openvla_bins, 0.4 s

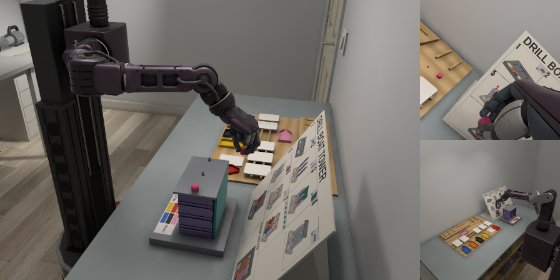R 83 21 897, 0 88 47, 97 11 -20, 9, tips 13 28 105, 20 49 106, 5 49 105, -9 36 49, -18 34 44. Base. Camera 1419, 1 -88 -47

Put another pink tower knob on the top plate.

93 131 90 128 128 128 0 128 128 128 128 128 128 128 128 128 128 128 128 128 128 128 128 128 128
